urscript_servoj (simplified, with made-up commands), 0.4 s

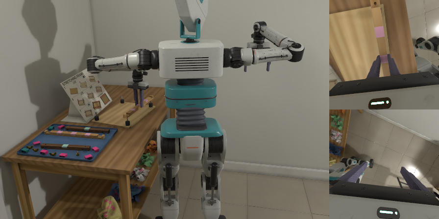R joints 51 93 -29 119 -76 109 -150, 310 -429 1077, 0 0 -100, 0 -100 0, 128. L joints 63 74 -83 125 73 -79 29, 338 314 847, 0 0 -100, -40 -92 0, 26. Torso joints 392. Base. Camera -1666 120 1623, 93 1 -38, 0 -100 -3
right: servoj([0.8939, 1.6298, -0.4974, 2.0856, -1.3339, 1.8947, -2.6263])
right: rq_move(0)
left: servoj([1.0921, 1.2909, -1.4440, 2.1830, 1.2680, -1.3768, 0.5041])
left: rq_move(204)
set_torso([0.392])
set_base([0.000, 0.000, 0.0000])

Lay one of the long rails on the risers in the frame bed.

right: servoj([0.8937, 1.6309, -0.4981, 2.0860, -1.3335, 1.8934, -2.6268])
left: servoj([1.0740, 1.2837, -1.4534, 2.1734, 1.2453, -1.3565, 0.5075])
left: rq_move(255)
set_base([0.000, 0.000, 0.0001])
